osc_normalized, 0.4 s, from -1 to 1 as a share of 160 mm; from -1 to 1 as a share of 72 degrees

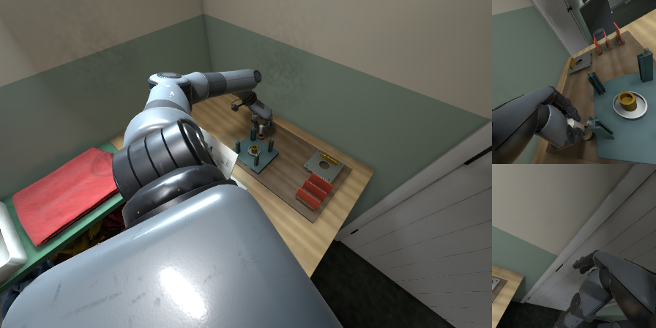R 602 2 560, 0 0 -100, 100 0 0, 96, tips 17 -13 122, 29 106 123, 6 107 125, -18 107 121. L 476 574 72, 0 0 -100, -73 69 0, 10, tips 17 -33 123, 25 -59 125, 6 -61 124, -13 -40 61. Base. Head 59 55. Camera 88 62 697, 30 49 -82, 86 -51 0

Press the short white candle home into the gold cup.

[0.000, 0.000, 0.000, 0.000, 0.000, 0.000, -1.00, 0.000, 0.000, 0.000, 0.000, 0.000, 0.000, 0.000, 0.000, 0.000, 0.000, 0.000, 0.000, -0.069, -0.065, 0.366, 0.007, 0.005, 0.001, 1.00, 0.000, 0.000, 0.000, 0.000, 0.000, 0.000, 0.000, 0.000, 0.000, 0.000, -0.006, -0.020, 0.000, 0.000, 0.000, 0.000, 0.000]
